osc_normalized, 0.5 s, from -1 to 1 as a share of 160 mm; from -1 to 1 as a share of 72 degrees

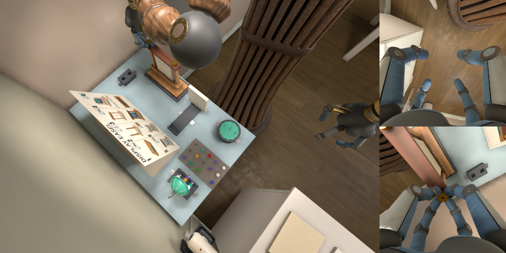R 223 -562 1061, 0 0 -100, -19 -98 0, 21, tips 0 -19 179, 19 -1 179, 0 21 179, -21 1 179. L 347 308 1014, 0 0 -100, -71 -71 0, 90, tips 0 55 179, 55 0 179, 0 -55 179, -54 0 179. Base. Camera 745 -161 1740, -28 -11 -95, -34 94 -1

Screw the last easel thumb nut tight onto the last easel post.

[0.005, -0.008, -0.001, 0.002, -0.001, -0.818, 0.94, 0.000, 0.000, 0.000, 0.000, 0.000, 0.000, 0.000, 0.000, 0.000, 0.000, 0.000, 0.000, -0.001, -0.002, 0.001, 0.000, 0.000, 0.000, 0.08, 0.000, 0.000, 0.000, 0.000, 0.000, 0.000, 0.000, 0.000, 0.000, 0.000, 0.000, 0.000, 0.000, 0.000, 0.000]
